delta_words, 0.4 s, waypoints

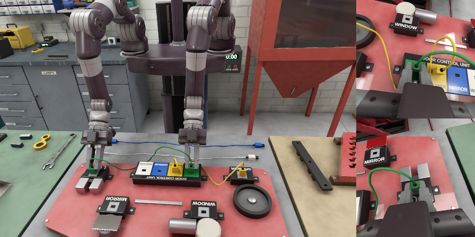R -317 543 589, -8 70 -71, -99 -1 10, 19. L 21 544 576, -9 70 -71, -99 -1 11, 19. Base. Camera 618, -2 52 85, 100 5 0

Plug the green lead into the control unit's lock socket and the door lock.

R up 1 tipaway 0 close 19 L right 0 tipaway 0 close 19 B500500500
